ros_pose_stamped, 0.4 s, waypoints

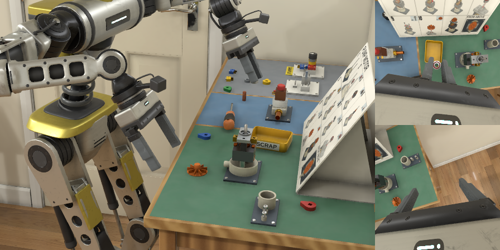R 429 -349 185, 54 5 -84, 10 -99 0, 102. L 452 135 196, 48 -2 -88, -5 -100 -1, 20. Base. Camera 944 -1324 753, -39 82 -42, 90 43 1
right_pose: {position: {x: 0.4291, y: -0.3488, z: 0.1846}, orientation: {x: -0.957, y: -0.050, z: -0.285, w: 0.012}}
right_gripper: {position: 0.1020}
left_pose: {position: {x: 0.4515, y: 0.1350, z: 0.1964}, orientation: {x: 0.968, y: -0.027, z: 0.249, w: 0.002}}
left_gripper: {position: 0.0201}
base: {forward: 0.0000, left: 0.0000, turn_left: 0.000}

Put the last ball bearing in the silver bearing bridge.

right_pose: {position: {x: 0.4290, y: -0.3490, z: 0.1846}, orientation: {x: -0.957, y: -0.050, z: -0.285, w: 0.013}}
left_pose: {position: {x: 0.4892, y: -0.0204, z: 0.1901}, orientation: {x: 0.960, y: -0.128, z: 0.247, w: 0.031}}
left_gripper: {position: 0.0000}
base: {forward: -0.0002, left: 0.0000, turn_left: 0.000}
